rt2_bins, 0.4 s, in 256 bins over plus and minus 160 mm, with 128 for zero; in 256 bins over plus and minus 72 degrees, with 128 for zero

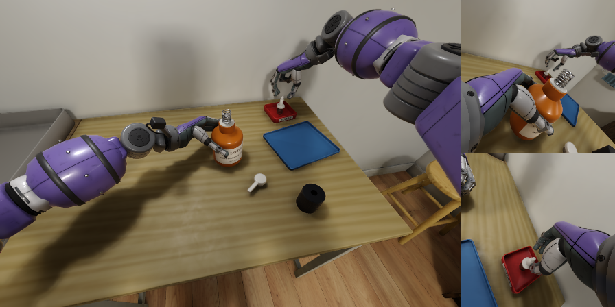R 692 -347 87, 0 0 -100, 76 65 0, 31, tips 15 24 125, 24 70 126, 6 69 126, -10 41 66. L 536 -103 68, -36 -84 -40, -92 40 -1, 79, tips 16 6 125, 21 -87 126, 5 -88 126, -12 -87 122. Base. Head -15 48. Camera 183 -20 411, 64 -17 -74, -26 -97 0

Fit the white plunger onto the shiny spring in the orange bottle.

0 127 128 105 128 128 128 215 128 133 128 128 122 128 128 122 128 128 128 128 128 128 128 128 128 128 85 128 128 128 128 128 128 128 128 128 128 128 128 128 128 128 128 128
